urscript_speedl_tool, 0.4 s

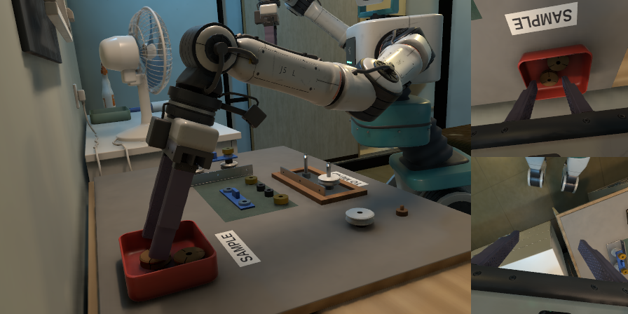R 111 20 1179, 0 100 0, -16 0 -99, 128. L -124 221 468, -35 93 -13, 35 0 -94, 54. Base. Camera 273, -2 24 97, 100 8 0

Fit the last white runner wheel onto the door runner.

speedl(in_tool([0.000, 0.000, 0.000, 0.00, 0.00, 0.00]), a=5) # right
rq_move(0) # right
speedl(in_tool([0.031, 0.009, -0.132, -0.01, 0.10, 0.00]), a=5) # left
rq_move(148) # left
set_base([0.000, 0.000, 0.000])
